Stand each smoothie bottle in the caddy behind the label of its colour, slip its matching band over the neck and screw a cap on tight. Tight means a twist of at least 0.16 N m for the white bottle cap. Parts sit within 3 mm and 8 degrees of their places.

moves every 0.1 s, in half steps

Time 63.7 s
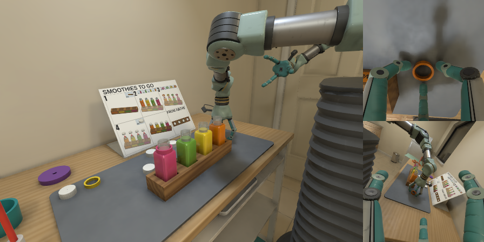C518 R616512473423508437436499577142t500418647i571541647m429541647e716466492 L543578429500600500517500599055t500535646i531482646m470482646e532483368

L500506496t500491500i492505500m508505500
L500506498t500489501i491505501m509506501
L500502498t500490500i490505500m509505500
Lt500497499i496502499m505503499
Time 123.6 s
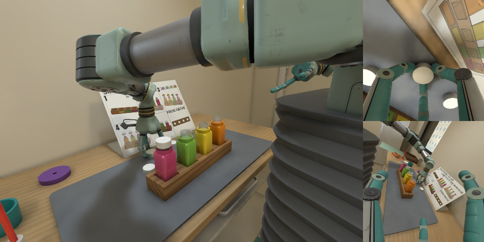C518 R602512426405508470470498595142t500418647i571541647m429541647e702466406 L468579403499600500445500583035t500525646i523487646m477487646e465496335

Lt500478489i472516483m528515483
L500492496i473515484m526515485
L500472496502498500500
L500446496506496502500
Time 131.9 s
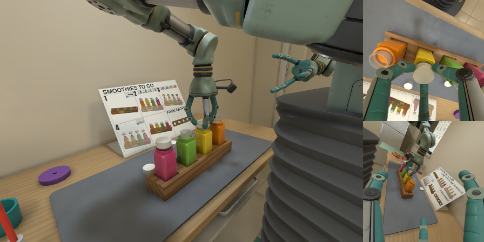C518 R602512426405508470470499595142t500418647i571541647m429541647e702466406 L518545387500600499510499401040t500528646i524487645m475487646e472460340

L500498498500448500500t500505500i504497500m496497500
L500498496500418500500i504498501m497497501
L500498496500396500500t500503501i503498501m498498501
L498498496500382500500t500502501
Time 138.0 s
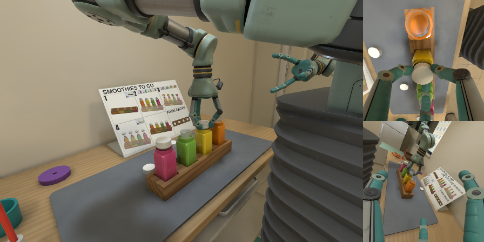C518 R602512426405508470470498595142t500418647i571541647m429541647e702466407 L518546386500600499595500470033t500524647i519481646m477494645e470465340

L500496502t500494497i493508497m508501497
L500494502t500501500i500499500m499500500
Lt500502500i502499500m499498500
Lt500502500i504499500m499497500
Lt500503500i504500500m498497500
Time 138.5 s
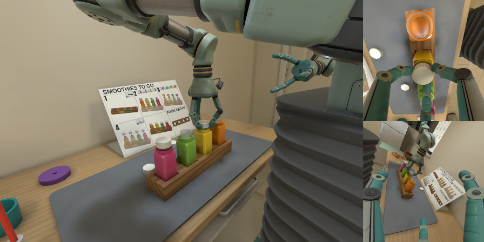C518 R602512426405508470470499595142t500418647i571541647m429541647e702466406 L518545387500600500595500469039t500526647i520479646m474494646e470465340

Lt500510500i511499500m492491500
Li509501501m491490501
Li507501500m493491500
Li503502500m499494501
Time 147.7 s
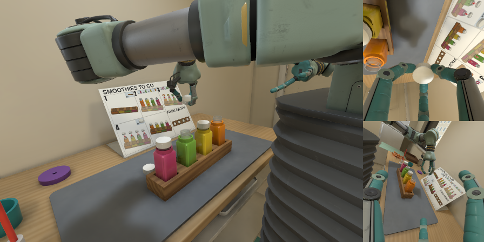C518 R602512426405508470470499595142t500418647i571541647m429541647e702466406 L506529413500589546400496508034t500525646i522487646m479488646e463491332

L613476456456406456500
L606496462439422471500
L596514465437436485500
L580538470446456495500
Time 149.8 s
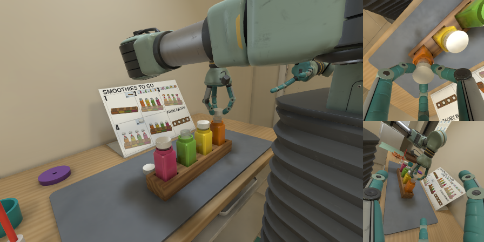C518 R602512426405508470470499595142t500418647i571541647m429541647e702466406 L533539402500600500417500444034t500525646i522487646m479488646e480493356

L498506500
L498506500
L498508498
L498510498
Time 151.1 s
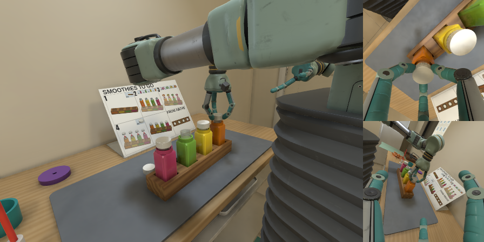C518 R602512426405508470470498595142t500418647i571541647m429541647e702466406 L532544403500600500417500444034t500524646i522487645m479488646e481496356

L498498498500550502500
L500500498500584500500
L500500496500608500500
L498500498500624500500
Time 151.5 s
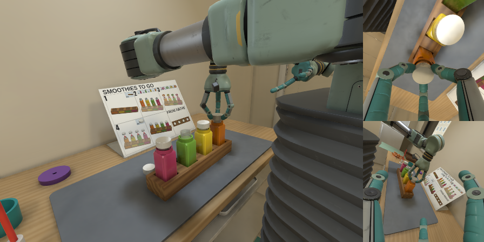C518 R602512426405508470470499595142t500418647i571541647m429541647e702466406 L533544403500600500403500474034t500524646i522487645m479488646e480492356

L498500498500628500500
L498500498500628500500
L498500498500628500500
L498500496500630500500
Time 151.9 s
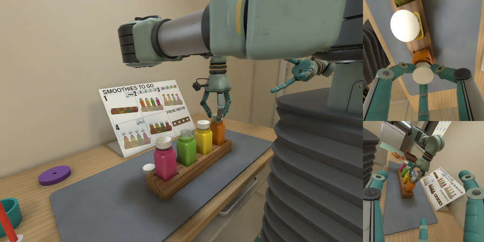C518 R602512426405508470470498595142t500418647i571541647m429541647e702466406 L532544403500600500419500558034t500524646i522487645m479488646e480486356

L498500496500630500500
L498500496500630500500
L498500498500628500500e506478504
L498500498500628500500
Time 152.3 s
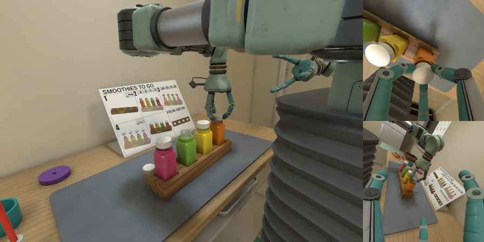C518 R602512426405508470470499595142t500418647i571541647m429541647e702466406 L533544403500600500484500599034t500524646i522487645m478488646e480480356

L498500498500630500500
L498500498500630500500
L498500498500630500500
L498500498500628500500
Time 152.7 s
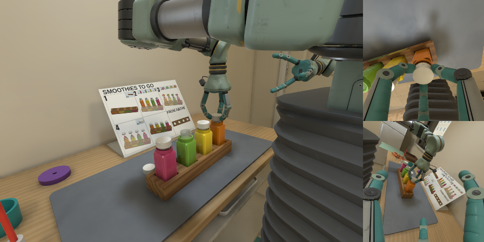C518 R602512426405508470470498595142t500418647i571541647m429541647e702466406 L533545403500600500551500586034t500524646i522487645m478488646e481475356

L498500498500628500500
L498500498500630500500
L498500498502630500500
L498500498502630500500
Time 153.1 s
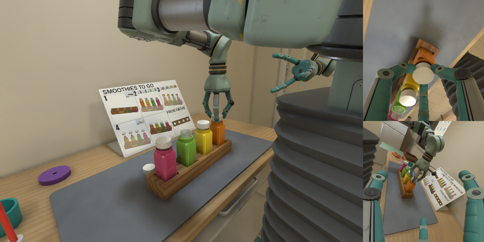C518 R602512426405508470470498595142t500418647i571541647m429541647e702466406 L533545402500600499599500515034t500524646i522487645m478488646e482471356

L498500498502630500500
L498500498500630500500i475517485m527513485
L498500498500628500500
L500500498500628500500
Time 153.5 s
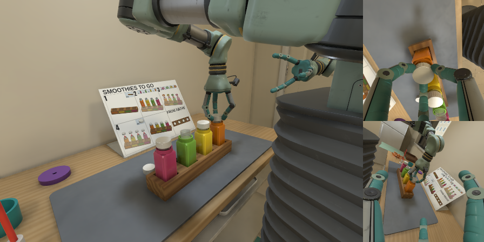C518 R602512426405508470470498595142t500418647i571541647m429541647e702466406 L532545402500600499580499440034t500524646i522487645m479488646e483467356

L500500498502626500500
L500500498502610500500
L498500498500586500500t500484493i480513489m521511490
L500498498500552500500t500494498i493505497m507504497
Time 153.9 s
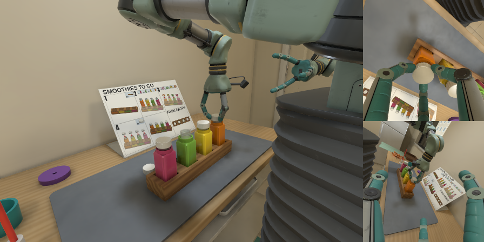C518 R602512426405508470470498595142t500418647i571541647m429541647e702466406 L532545402500600500524500403034t500525646i522488645m479488646e484464356

Lt500501500i501500500m499500500
L500496498500502500500t500502500i501499500m498499500
L500498498500488500500t500503500i502499500m498498500
L500498498500468500500t500503500i503498500m497497500
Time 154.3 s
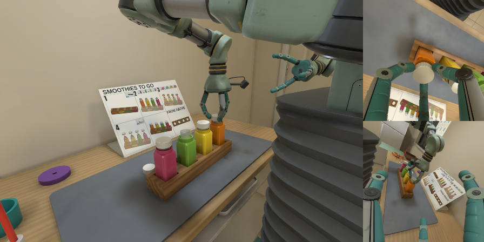C518 R602512426405508470470499595142t500418647i571541647m429541647e702466406 L532545403500600499516499401039t500528646i524486646m476487646e484464356

L500498498502446500500t500506500i506497500m495496500
L498496498502416500500i504497500
L498496496500390500500
L498498496500372500500i501499500
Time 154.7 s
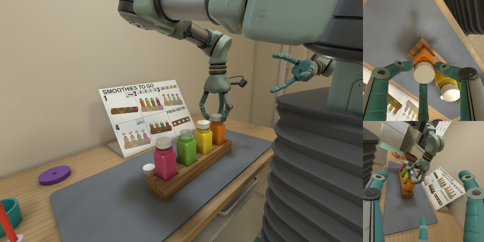C518 R602512426405508470470499595142t500418647i571541647m429541647e702466406 L532545403500600500558500418051t500534646i529483646m472483646e483465356

L500498496500366500500e494526502
L500498498500366500500i500500501
L500498498500366500500
L498498498500366500500
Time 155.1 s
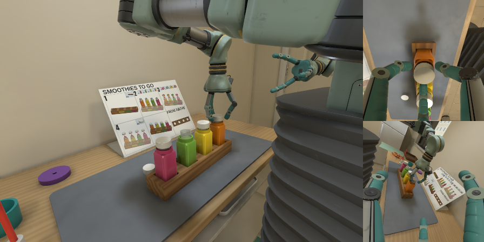C518 R602512426405508470470498595142t500418647i571541647m429541647e702466406 L533545403500600500597500476052t500534646i530483646m471483646e482469356

L498498496502366502500
L500498496502366500500
L500498496500366500500
L500498498500366500500
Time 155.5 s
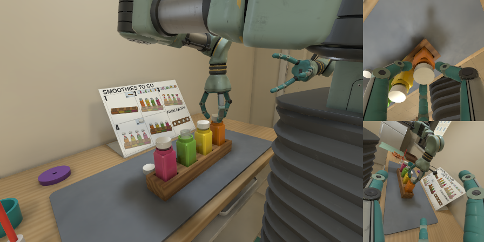C518 R602512426405508470470499595142t500418647i571541647m429541647e702466406 L532545403500600500584500555051t500534646i529483647m471483646e481473356

L498498498500366500500
L498498498500366500500e500536504
L500498496500364500500
L500498496500364500500
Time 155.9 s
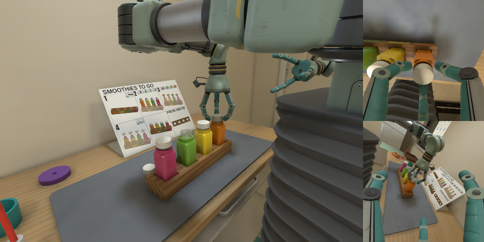C518 R602512426405508470470498595142t500418647i571541647m429541647e702466406 L532545403500600500517500599051t500534646i529483647m471483646e480479356

L500496496500368502500
L498498498500384500500
L500498496500402500500
L498498498500430500500
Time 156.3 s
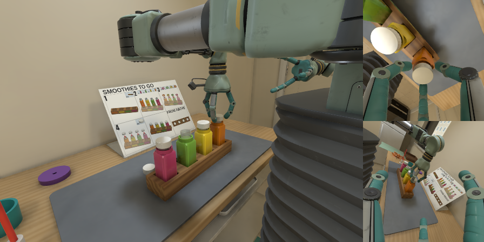C518 R602512426405508470470498595142t500418647i571541647m429541647e702466406 L532545403500600500443500582051t500534646i529483647m471483646e480484356

L500498496500454500500t500496501i496502500m503502501
L500500498500476500500t500489501i489506500m509506501
Lt500488500i489506500m510506500
Lt500497499i496502499m504502499
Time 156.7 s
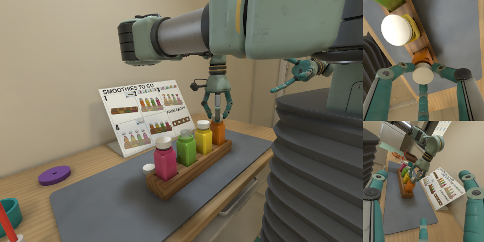C518 R602512426405508470470498595142t500418647i571541647m429541647e702466406 L533545403500600500422500563038t500526648i524486648m476486648e480485356

L498500498t500492496i488507494m511507494
Lt500483491i477513486m522513487
Lt500477488i471516482m528516482
Lt500478489i472515483m528515483
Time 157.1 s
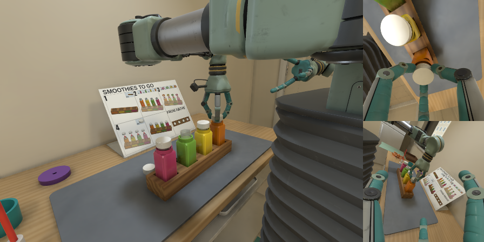C518 R602512426405508470470499595142t500418647i571541647m429541647e702466406 L532545403500600499423500563035t500524646i522488646m477488646e480486356

L500496496502504500500t500479490i473515484
L500496496502524500500
L498496496502548500500
L498496498500580500500
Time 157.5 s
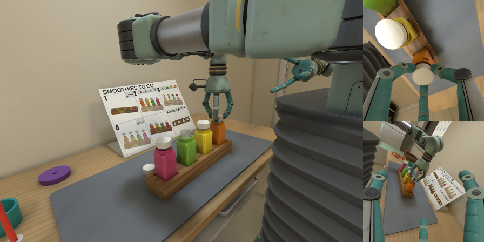C518 R602512426405508470470499595142t500418647i571541647m429541647e702466406 L533545403500600500431500572035t500524645i522488646m477487646e480485356

L498496498500600500500t500482492i475513486m525513486
L498498498500614500500t500487494i480510490m520510490
L498498498500618500500
L500498496500620500500m521510490
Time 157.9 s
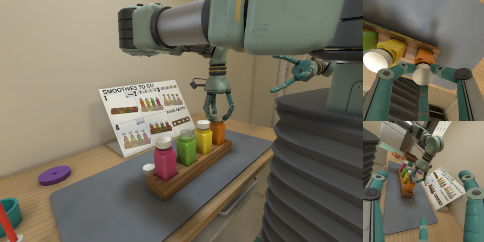C518 R602512426405508470470498595142t500418647i571541647m429541647e702466406 L532545403500600500489500599035t500525646i522487646m476488646e480480356

L500498498500620500500
L498498498502620500500t500484493i478512488m524511488
L498498498502618500500t500486494i481510490m522509490
L498498496500618500500t500484493i478512488m524510488
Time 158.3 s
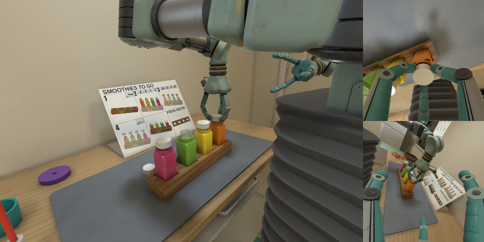C518 R602512426405508470470499595142t500418647i571541647m429541647e702466406 L533546403500600500565500576035t500525646i522487646m476488646e481475356

L498498496500618500500t500482492i476514486m527512486
L498498496500610500500t500480491i473515484m530513484
L498498498500598500500
L498498498500580500500
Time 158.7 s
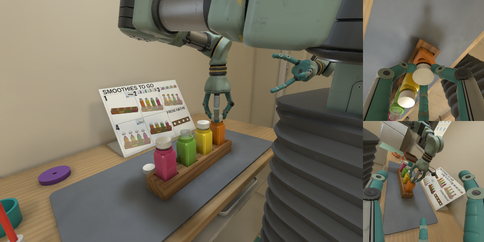C518 R602512426405508470470499595142t500418647i571541647m429541647e702466406 L533546403500600500596500527035t500525645i522488646m477487646e482471356

L498498498500564500500i472513484m529514484
L498498498500554500500
L498498498500552500500
L498498498500552500500
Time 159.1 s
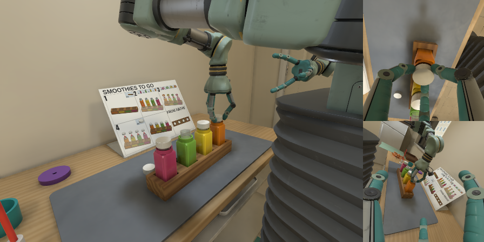C518 R602512426405508470470499595142t500418647i571541647m429541647e702466406 L533546403500600499599500486035t500525645i520485646m475489646e482470356

L498498496502552500500i475517484m531510483
L498498496500552500500
L498498496500552500500
L498498496500552500500i477519485m533509483
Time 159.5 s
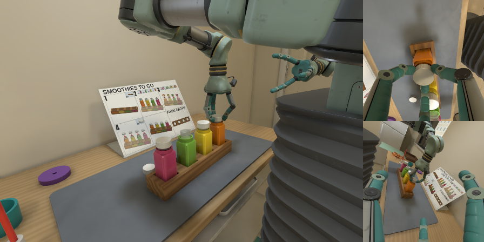C518 R602512426405508470470499595142t500418647i571541647m429541647e702466406 L533546403500600499590500457035t500525645i519485645m475490646e483468356

L498498496500552500500
L498498498500552500500
L498498498500552500500i479521485m533507483
L498496498502552500500i480523485m534504483
